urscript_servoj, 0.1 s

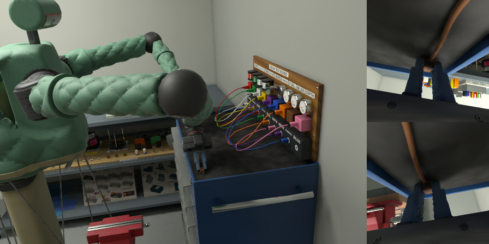R joints 100 49 -125 125 -104 108 -5, 575 -350 17, -10 -69 -72, 99 -15 0, 14. L joints 99 25 -121 115 77 -105 169, 657 141 17, 13 68 -72, -98 19 1, 14. Torso joints 760. Camera 293 -1282 587, 22 90 -37, 96 -28 -10
servoj([1.7528, 0.8534, -2.1809, 2.1826, -1.8216, 1.8834, -0.0829]) # right
rq_move(223) # right
servoj([1.7231, 0.4332, -2.1061, 2.0001, 1.3391, -1.8413, 2.9419]) # left
rq_move(223) # left
set_torso([0.760])

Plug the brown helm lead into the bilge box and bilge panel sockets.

servoj([1.7607, 0.8561, -2.1763, 2.1865, -1.8142, 1.8902, -0.0857]) # right
rq_move(255) # right
servoj([1.7305, 0.4367, -2.1006, 2.0044, 1.3452, -1.8469, 2.9385]) # left
rq_move(255) # left
